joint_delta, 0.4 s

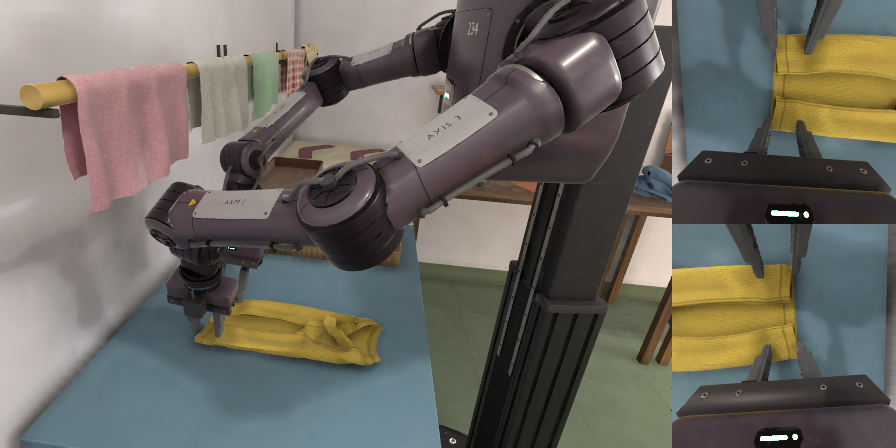R joints 71 27 -106 75 -48 -8 56, 525 -85 36, 13 21 -97, 98 -17 9, 35. L joints 54 13 -70 54 -65 -22 14, 545 25 36, 4 -24 -97, -98 18 -9, 34. Torso joints 825. Base. Camera 362 688 547, -6 -91 -40, -100 4 6

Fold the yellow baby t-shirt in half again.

R489459504407475576476500 L531419491336478542457500 B500500500
